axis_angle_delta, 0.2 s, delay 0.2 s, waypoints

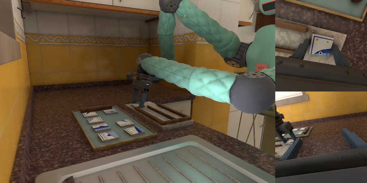R 586 -507 1040, 99 12 -1, 12 -99 7, 110. L 741 -269 942, 21 1 -98, 5 -100 0, 64. Camera 1121 553 1189, -41 -89 -20, -91 42 0

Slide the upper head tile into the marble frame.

right position: 0.0 0.0 0.0; rotation: -0.86 -0.25 0.45 0.1
left position: -0.1 2.2 0.0; rotation: -0.42 0.55 -0.72 0.1; gripper: 6.0
